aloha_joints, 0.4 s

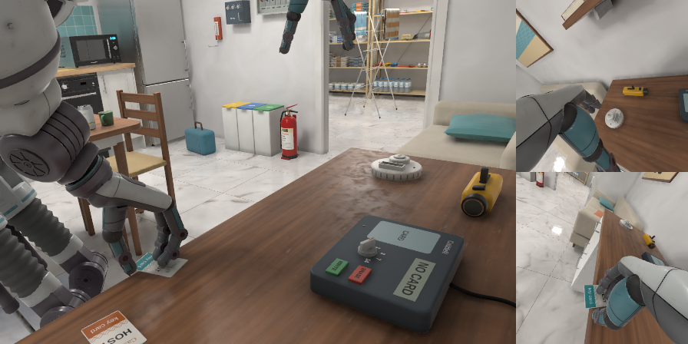R joints -22 120 -23 133 -40 -25 126, 369 -396 803, -6 -3 -100, 87 49 -6, 31, tips 21 32 153, 34 84 155, 9 83 154. L joints 118 21 -93 101 59 -83 83, 740 -102 1112, 0 0 -100, -100 0 0, 119, tips 22 14 152, 30 -130 154, 6 -130 154. Torso joints 490. Camera 508 -974 1147, 9 94 -34, 99 -12 -6
[2.059, 0.361, -1.624, 1.764, 1.029, -1.441, 1.453, 1.00, 0.022, 0.014, 0.152, 0.030, -0.130, 0.154, 0.006, -0.130, 0.154, -0.384, 2.096, -0.408, 2.318, -0.693, -0.443, 2.208, 0.26, 0.021, 0.032, 0.153, 0.034, 0.084, 0.155, 0.009, 0.083, 0.154, 0.490]

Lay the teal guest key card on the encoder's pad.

[2.058, 0.360, -1.624, 1.759, 1.029, -1.439, 1.449, 1.00, 0.022, 0.014, 0.152, 0.030, -0.130, 0.154, 0.006, -0.130, 0.154, -0.228, 1.866, -0.634, 2.392, -0.900, -0.738, 2.247, 0.26, 0.022, 0.032, 0.153, 0.034, 0.084, 0.155, 0.009, 0.084, 0.154, 0.490]
